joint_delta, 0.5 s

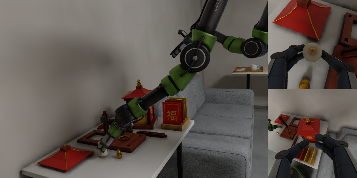R joints 0 14 105 65 -106 53, 600 -46 1216, 54 54 -64, 71 -71 0, 13, tips 0 -16 145, 12 14 146, -12 14 146. L joints 39 16 42 70 -43 27, 559 519 850, 50 41 -77, 64 -77 0, 33, tips 0 25 145, 12 -24 146, -12 -25 147. Torso joints 841. Base. Camera -312 1000 1299, 77 -61 -19, -63 -77 -8

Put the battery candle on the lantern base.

R500500500500500500501t500500500i500500500m500500500 L449392745391412660485t500488497i500509497m500512497
